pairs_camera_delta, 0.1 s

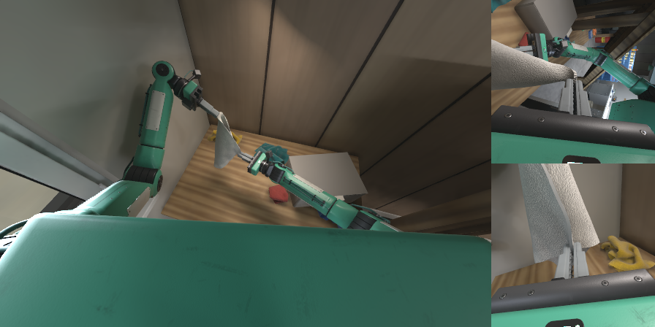R -24 -43 816, -84 -44 32, 54 -72 44, 4. L -113 -186 612, 79 57 20, 30 -8 -95, 2. Base. Head 3 58. Camera 1702, 0 -53 -85

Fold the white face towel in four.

R: grip=+3 | L: position x=+0 y=+0 z=+0 rotation rx=+0.0 ry=+0.1 rz=+0.0 grip=-2 | base forward=+0 left=+0 turn_left=+0.0 | head pan=-0.2 tilt=+0.0
